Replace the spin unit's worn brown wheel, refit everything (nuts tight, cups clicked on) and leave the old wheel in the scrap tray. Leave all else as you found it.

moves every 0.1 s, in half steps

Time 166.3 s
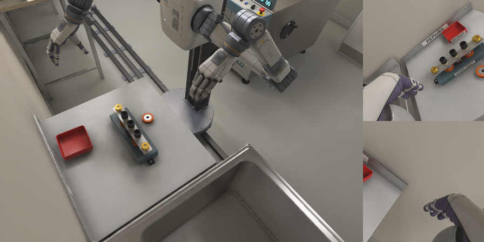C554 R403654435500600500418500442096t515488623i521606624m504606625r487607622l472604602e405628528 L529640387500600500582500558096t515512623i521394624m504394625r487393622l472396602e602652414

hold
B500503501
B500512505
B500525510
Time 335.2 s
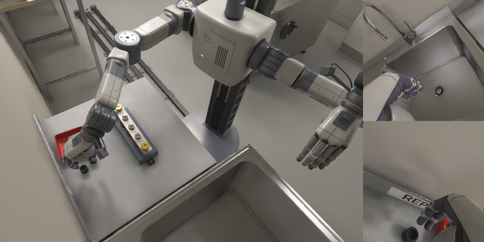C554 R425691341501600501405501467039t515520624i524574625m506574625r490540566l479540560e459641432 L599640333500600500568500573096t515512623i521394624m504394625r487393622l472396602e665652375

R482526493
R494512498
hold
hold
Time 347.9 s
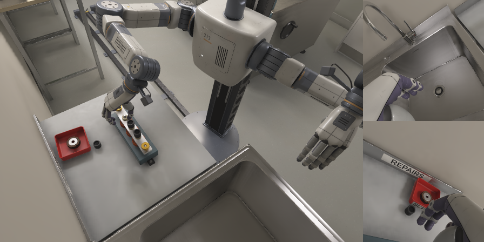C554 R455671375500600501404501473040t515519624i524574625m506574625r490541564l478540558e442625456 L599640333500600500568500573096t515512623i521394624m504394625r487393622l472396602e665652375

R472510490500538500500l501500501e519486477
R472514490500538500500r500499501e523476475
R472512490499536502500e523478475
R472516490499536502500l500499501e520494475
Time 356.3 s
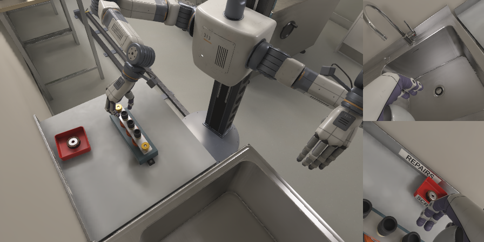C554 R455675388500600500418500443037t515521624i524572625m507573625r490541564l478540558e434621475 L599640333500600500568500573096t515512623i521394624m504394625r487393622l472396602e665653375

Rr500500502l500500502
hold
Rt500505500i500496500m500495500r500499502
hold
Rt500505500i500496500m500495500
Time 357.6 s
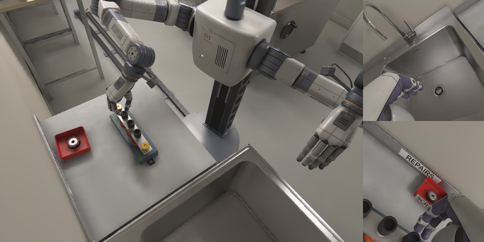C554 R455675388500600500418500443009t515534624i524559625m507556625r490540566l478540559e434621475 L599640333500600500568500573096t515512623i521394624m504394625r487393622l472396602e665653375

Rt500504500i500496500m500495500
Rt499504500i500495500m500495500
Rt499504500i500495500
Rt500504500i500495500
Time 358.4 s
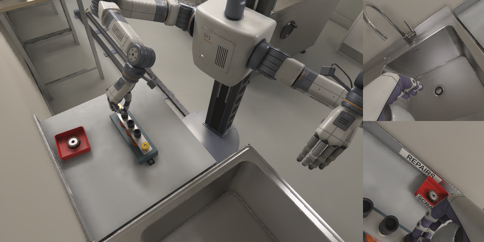C554 R456676388500600500418500443000t515542624i524551625m506550625r490541565l478540559e434621474 L599640333500600500568500573096t515512623i521394624m504394625r487393622l472396602e665653375

R503522500t500504499i500499500m500498499r500500497
R501528498r500500497l501500498
R502538501r500500497l500501498
R502542501t501509497i499498499m500497499r500501498
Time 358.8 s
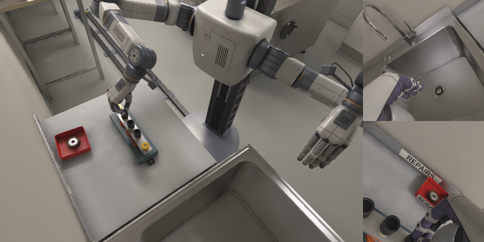C554 R456677387499600498418498443000t515541624i523549624m506548623r490540561l479540555e434622474 L600640333500600500568500573096t515512623i521394624m504394625r487393622l472396602e665652375

Rt502514495i499496499m500495499r500501498l500501498
Ri499496499r500501497l500500498
Rm500496499l500501498
Rr499501497l500501498
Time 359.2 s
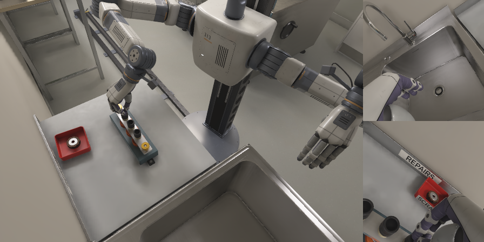C554 R455677387499600498417498444000t515541624i523547624m506547623r490541558l479541553e434622474 L600640333500600500568500573096t515512623i521394624m504394625r487393622l472396602e665653375

R503536503l500501498
R503520503
R504500501r500501499
R509486492r500501499
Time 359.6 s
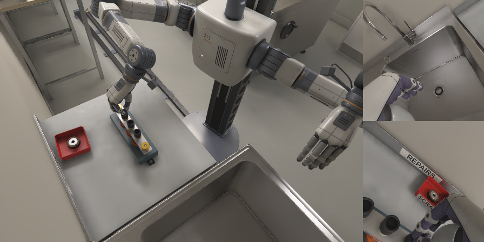C554 R456676387500600500418500443000t515542624i524549625m507548624r490542557l478542551e434622474 L599640333500600500568500573096t515512623i521394624m504394625r487393622l472396602e665653375

R516476480t500505498i499500500m499499500r500501498l500501498
R529480461t500503499m499500500r500500501l500500501
R536494449t500502499i500501500m499501500r500499503l501499503
R528512459t501503499i500499500r500499504l501498504
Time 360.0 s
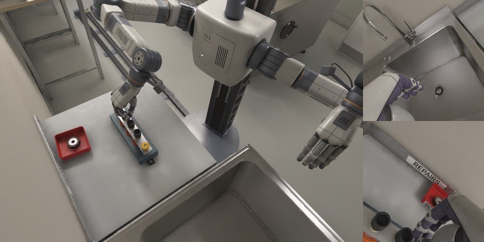C554 R462674379500600500418500443000t515541624i523551625m506550625r490542558l478541553e438620466 L599640333500600500568500573096t515512623i521394624m504394625r487393622l472396602e665652375

R515522476m500499499
R505528491
R501528498t500504499i500498499r500500501
R500532503t500506498i499498499m500498500
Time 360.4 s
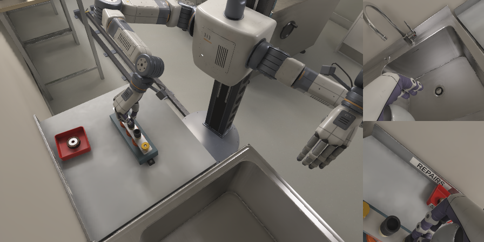C554 R463677377500600499418499443000t515541624i524550625m506549624r490542560l479540554e439621462 L599640333500600500568500573096t515512623i521394624m504394625r487393622l472396602e665652375

R500540503t501512496i499496498m500496499
R503540503t502515495i498495498m500495498r500501498l500500498
hold
Ri499496498r500501497l500501498
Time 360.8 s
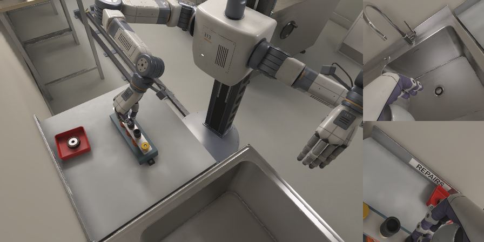C554 R463677377499600497417498444000t515542624i523549625m506547623r490542559l478540553e439622462 L600640333500600500568500573096t515512623i521394624m504394625r487393622l472396602e665652375

Rt501514495r500501497l500501498
R502540504t501513495
R503536505t501514494
R503520505t501506498i500499500m500500501r499501498l500501498
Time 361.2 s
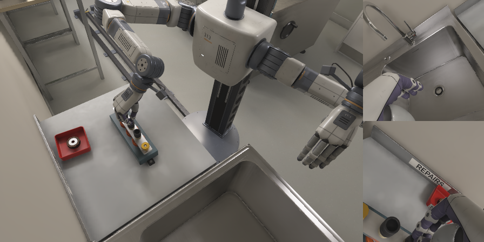C554 R463677377499600498417498444000t515542624i523549624m506547623r490543556l478541551e439622462 L600640333500600500568500573096t515512623i521394624m504394625r487393622l472396602e665653375

R505500504t501503498i500501500m500502501r499500500l501500500
R508486493r500499502l501499502
R516476480r500498504l501499503
R529480461t500503499i500499500l501499503
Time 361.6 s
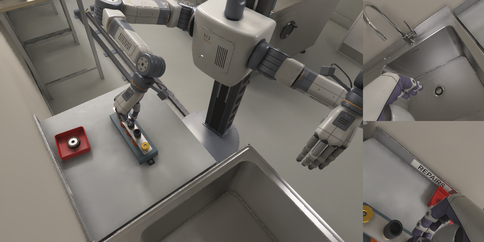C554 R464674375500600500418500443000t516542623i524551625m506549624r490542558l479541552e441620460 L599640333500600500568500573096t515512623i521394624m504394625r487393622l472396602e665653374

R536494449r500499502
R528512459
R515524476r500500501l500500501
R505528491
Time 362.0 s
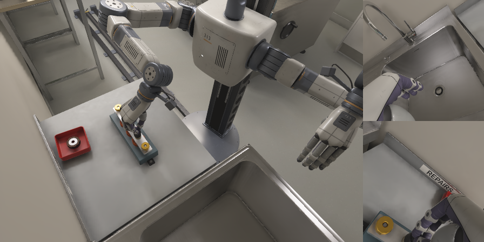C554 R470676367500600500418500443000t516542624i524551625m506549624r490541560l479540554e446621452 L599640333500600500568500573096t515512623i521394624m504394625r487393622l472396602e665652375

R500526500
R500532503t500505498i499498499m500499500
R500540503t501511496i498496498m499497499
R500540503t501514495i498495498m500495498r500500498l500501498
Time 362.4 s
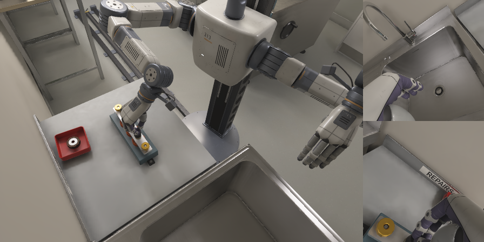C554 R470677366499600498418498443000t515542624i523549624m505548623r490542560l478540555e445622452 L600640333500600500568500573096t515512623i521394624m504394625r487393622l472396602e665652375

Rm500496499r500501497
Rl500501498
Rr500501498l500501498
Rr500501498
R501530506t501510497i500499500m500501501r500500499
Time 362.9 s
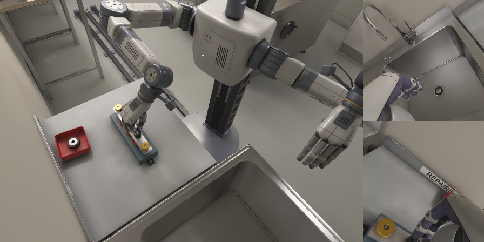C554 R470677366499600497418498443000t515542624i523549624m506547623r490543557l478542551e445622452 L600640333500600500568500573096t515512623i521394624m504394625r487393622l472396602e665653375

R501516506t500493500i502514502m501516503r500499502l500499501
R501490506t500473501i503529502m501532503r500499505l501498504
R502454504t499467500i502530501m501535502r500498508l501498505
R511424509t500471500i500528499m499526500
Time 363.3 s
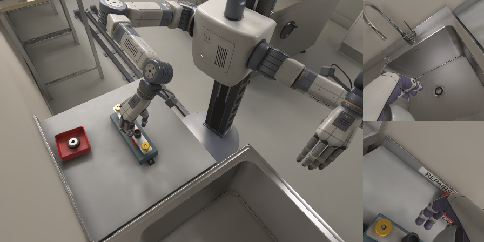C554 R471671367500600500418500443047t515516625i526577626m507579626r490541563l478540556e446620452 L599640333500600500568500573096t515512623i521394624m504394625r487393622l472396602e665653375

R529420521t500487499i498512499m499510499r500499504
R546432532t500496500r500500502l500500502
R557444538i499500500m500499500
R554460536r500500501l500500502
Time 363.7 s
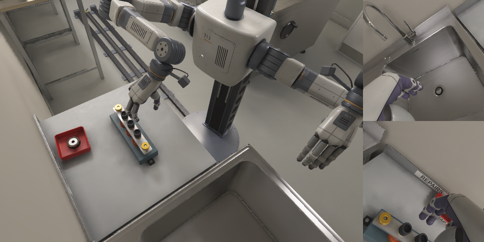C554 R480657374500600500418500443061t515509624i524585625m506585625r490541566l478540558e448611454 L599640333500600500568500573096t515512623i521394624m504394625r487393622l472396602e665652375

R540472527t500501500
R525484517
Rl501500501
hold
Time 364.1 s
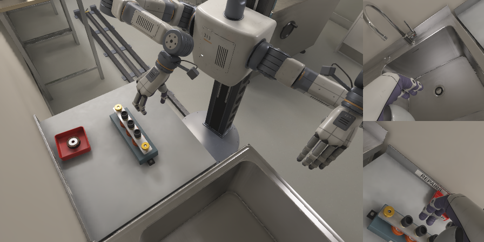C554 R485654377500600500418500443060t515509624i524585625m506584625r490540566l479540559e450608454 L599640333500600500568500573096t515512623i521394624m504394625r487393622l472396602e665652375

hold
hold
Rl500499500
hold
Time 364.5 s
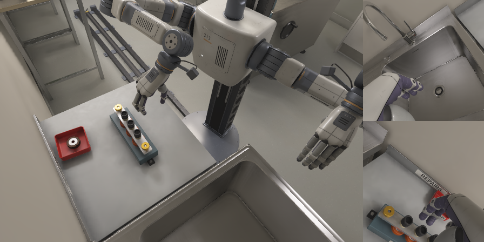C554 R485654377500600500418500443060t515509624i524585625m506584625r490540566l479539559e450608454 L599640333500600500568500573096t515512623i521394624m504394625r487393622l472396602e665652375

hold
hold
R500500500
hold
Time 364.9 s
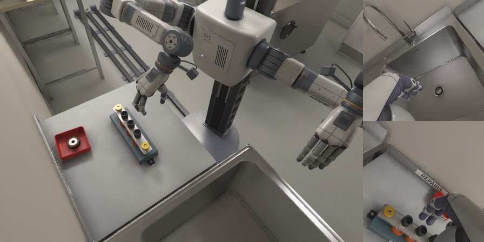C554 R485654377500600500418500443060t515509624i524585625m506584625r490540566l479539559e450608454 L599640333500600500568500573096t515512623i521394624m504394625r487393622l472396602e665652375

done
